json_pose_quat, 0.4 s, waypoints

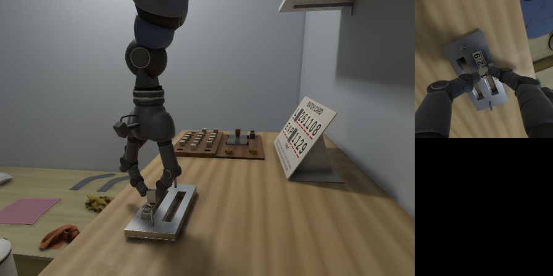R 187 -635 870, 0 1 -100, 41 91 1, 63, tips 0 -18 176, 15 17 178, -15 118 160. Base. Camera -299 -848 1122, 94 18 -27, 19 -98 -1
{"arm": {"position": [0.187, -0.635, 0.870], "rotation": [0.004, -0.208, -0.978, -0.006], "gripper": 0.063, "thumb": [0.000, -0.018, 0.176], "index": [0.015, 0.017, 0.178], "middle": [-0.015, 0.118, 0.160]}, "base": [0.000, 0.000, 0.000]}

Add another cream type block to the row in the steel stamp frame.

{"arm": {"position": [0.187, -0.635, 0.859], "rotation": [0.005, -0.206, -0.979, -0.008], "gripper": 0.048, "thumb": [0.000, -0.013, 0.175], "index": [0.015, 0.009, 0.176], "middle": [-0.015, 0.119, 0.160]}}
